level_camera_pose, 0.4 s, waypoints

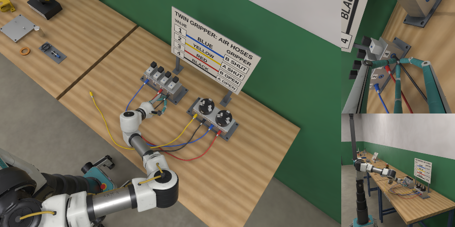R -32 1071 524, 50 57 65, -35 82 -45, 12, tips 0 -13 200, 11 6 199, -10 6 199. Camera 1998, 0 92 38, 100 -1 0
R492768381550557565465582455012t500500500i500500500m500500500

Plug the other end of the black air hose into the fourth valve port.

R493768381550557565465582455000t500512496i486492494m514492495
